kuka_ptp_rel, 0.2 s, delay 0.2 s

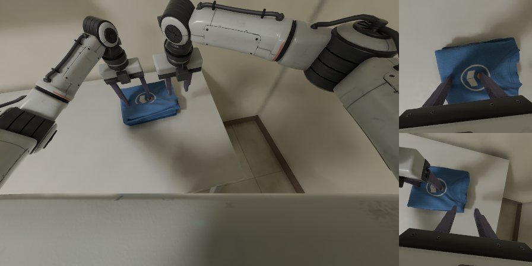R joints 91 3 -88 76 74 -77 53, 557 83 916, 34 16 -93, 37 -93 -3, 53. L joints 62 30 -45 73 54 -106 -131, 578 269 845, 6 2 -100, 36 -93 0, 85. Torso joints 312. Base. Head 0 58. Camera 139 0 1266, 53 0 -85, 0 -100 0

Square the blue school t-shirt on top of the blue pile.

R: PTP_REL {A1 -0.09, A2 -0.07, A3 -0.09, A4 -0.03, A5 -0.10, A6 0.08, A7 0.06}
L: PTP_REL {A1 0.79, A2 2.09, A3 -0.67, A4 1.50, A5 2.28, A6 0.16, A7 0.40}
L: GRIP(74.7)
SET_torso({t1 1.2})
